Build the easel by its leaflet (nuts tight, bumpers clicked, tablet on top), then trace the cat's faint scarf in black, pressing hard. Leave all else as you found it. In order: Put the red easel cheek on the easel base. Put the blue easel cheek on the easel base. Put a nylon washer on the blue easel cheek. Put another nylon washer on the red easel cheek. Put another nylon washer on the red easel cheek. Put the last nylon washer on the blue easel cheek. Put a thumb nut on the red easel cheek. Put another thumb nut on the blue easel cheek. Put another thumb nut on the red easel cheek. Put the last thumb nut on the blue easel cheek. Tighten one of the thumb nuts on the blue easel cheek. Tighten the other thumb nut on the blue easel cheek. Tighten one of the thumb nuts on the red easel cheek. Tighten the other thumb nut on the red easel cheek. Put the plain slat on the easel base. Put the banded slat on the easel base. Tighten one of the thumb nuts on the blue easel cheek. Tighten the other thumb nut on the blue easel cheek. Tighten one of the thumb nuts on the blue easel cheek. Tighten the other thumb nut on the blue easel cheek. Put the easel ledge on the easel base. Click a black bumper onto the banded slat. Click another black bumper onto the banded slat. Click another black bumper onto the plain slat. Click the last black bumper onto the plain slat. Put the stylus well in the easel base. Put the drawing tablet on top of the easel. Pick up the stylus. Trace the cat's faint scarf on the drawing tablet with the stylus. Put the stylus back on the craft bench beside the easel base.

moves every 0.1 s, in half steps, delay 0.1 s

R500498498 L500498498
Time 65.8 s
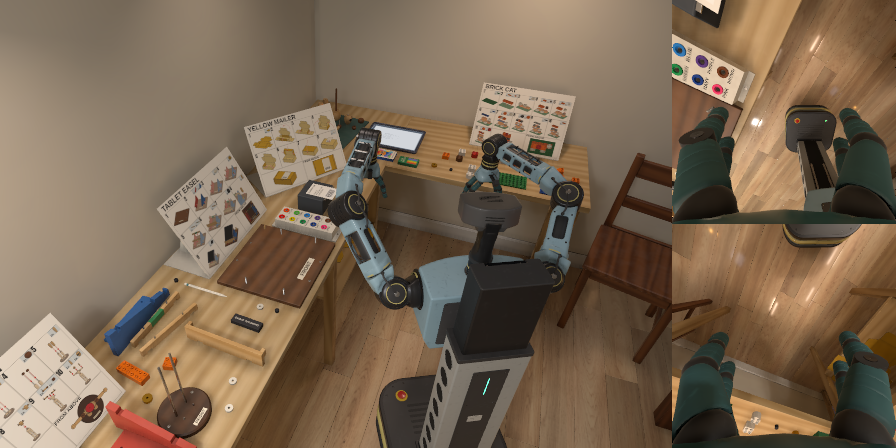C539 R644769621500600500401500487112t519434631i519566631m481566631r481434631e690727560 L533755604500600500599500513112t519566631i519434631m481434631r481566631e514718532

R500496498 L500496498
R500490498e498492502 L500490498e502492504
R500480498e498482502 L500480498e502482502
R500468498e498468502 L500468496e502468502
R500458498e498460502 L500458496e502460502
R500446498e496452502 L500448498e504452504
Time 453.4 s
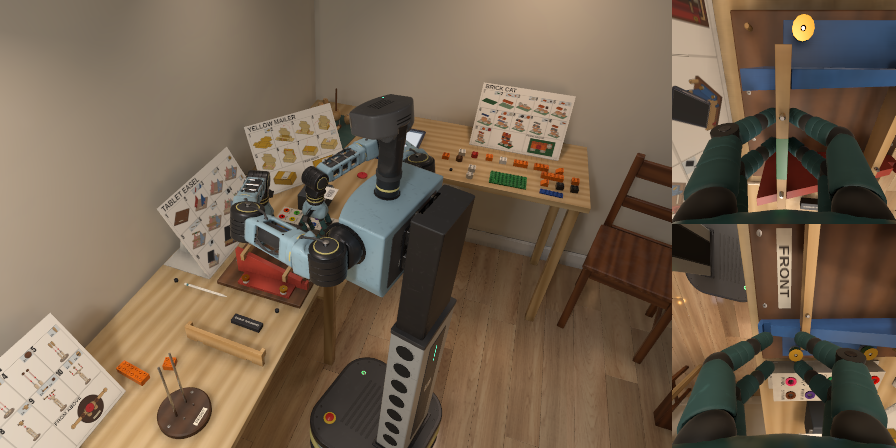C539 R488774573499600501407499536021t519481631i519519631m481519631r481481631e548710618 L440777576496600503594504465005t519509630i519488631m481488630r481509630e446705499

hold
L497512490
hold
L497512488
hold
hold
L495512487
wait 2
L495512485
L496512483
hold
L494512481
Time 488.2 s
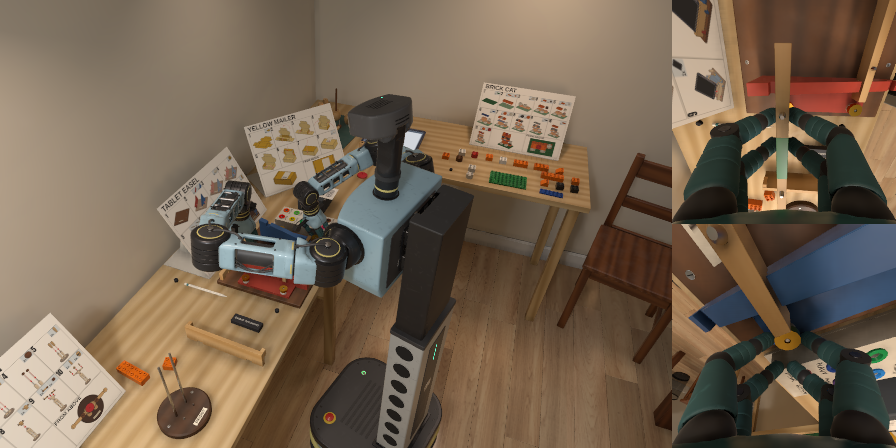C539 R491791589519596518431500572026t518483631i519524632m481510631r481494631e544717616 L431764540497600502594504466005t520509630i519488631m481488630r481509630e431694463

R500498502500468502500m500495500 Li499541468m499539470r499462469
R498498502500458502500t500509497i500483495m500486494r500514493 Li499541468m499539470r499462469
R498498502500454500500t500521490i500466484m500471481r500530479 Li499541468m499539470r499462469
R496500502500452500500t500529483i500455471m500461466r500540464 Li499541468m499539470r499462469
R496498500500450500500t500527485i500456472m500462468r500539466 Li499541468m499539470r499462469
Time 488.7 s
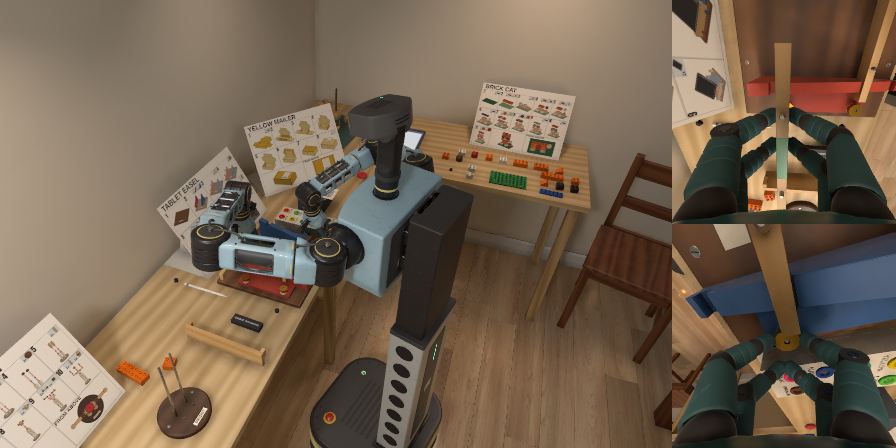C539 R490792590513597522414500550019t518486629i519521631m481506630r481496630e545716616 L431764540497600502594504466005t520509630i519488631m481488630r481509630e431695463

R496498500500452500500 Li499541468m499539470r499462469
R496498500500452500500 Li499541468m499539470r499462469
R496498498500452500500e502484504 Li499541468m499539470r499462469
R494498497500452500500 Li499541468m499539470r499462469
R494498497500452500500 Li499541468m499539470r499462469
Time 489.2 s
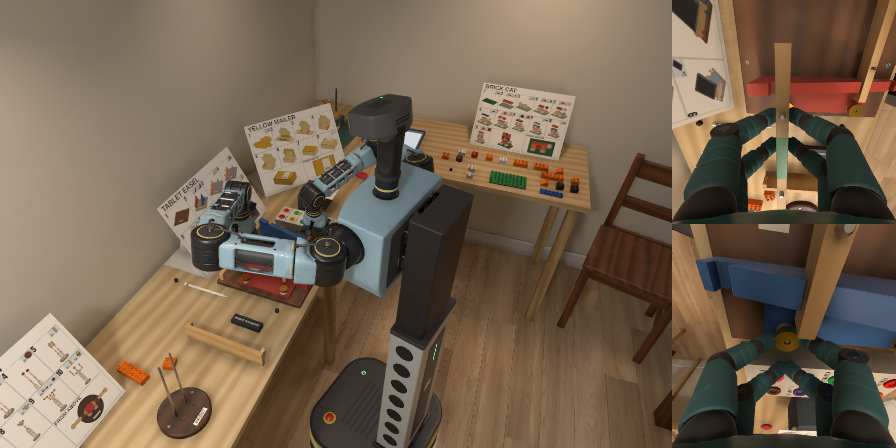C539 R488792591504596526401500517019t518486629i519521631m481506630r481496630e546713617 L431763540497600502594504466005t520509630i519488631m481488630r481509630e431694463

R494498495498452498500 Li499541468m499539470r499462469
R496498496500466500500 Li499541468m499539470r499462469
R499498494500480500500 Li499541468m499539470r499462469
R501498494500494500500 Li499541468m499539470r499462469
Li499541468m499539470r499462469
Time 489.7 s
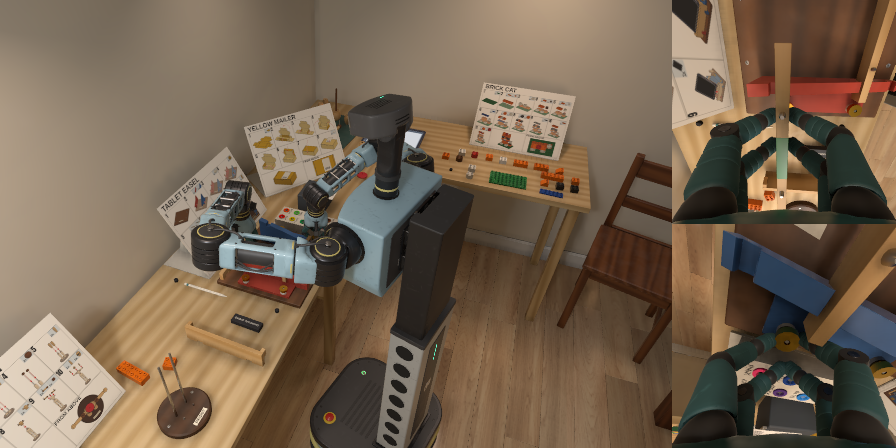C539 R487792591498596526400500494019t518486629i519521631m481506630r481496630e547712618 L431764540497600502594504466005t520509630i519488631m481488630r481509630e431694463

Li499541468m499539470r499462469
Li499541468m499539470r499462469
R500498498500500500500 Li499541468m499539470r499462469
Li499541468m499539470r499462469
Li499541468m499539470r499462469
Li499541468m499539470r499462469
Li499541468m499539470r499462469
Li499541468m499539470r499462469
Rm500463468r500538466 Li499541468m499539470r499462469
Rm500464468r500537466 Li499541468m499539470r499462469
Rt500520490i500465481m500472478r500529476 Li499541468m499539470r499462469
R500498496500502500500t500507497i500487496m500491494r500509494 Li499541468m499539470r499462469
R501498494500506500500t500499500i500501500m500504500r500495500 Li499541468m499539470r499462469
Rt500497500i500503500m500507501r500493501 Li499541468m499539470r499462469
